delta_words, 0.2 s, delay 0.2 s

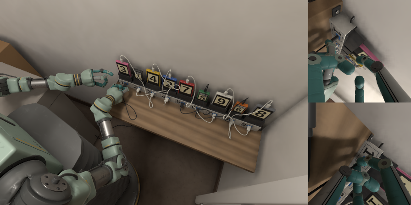R -219 875 575, 27 52 81, 18 -85 49, 13, tips 0 27 100, 7 -2 139, -8 -3 139. L -273 788 603, 93 21 31, -25 -27 93, 10, tips 0 0 147, 16 -10 108, -17 -10 109. Base. Camera 1705, -4 88 48, 100 5 0

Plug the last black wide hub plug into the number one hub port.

R right 2 down 1 away 2 tipaway 0 open 7t500500499i506504501m494503500 L right 0 close 1t500500499i500500501m500500500 B500500500
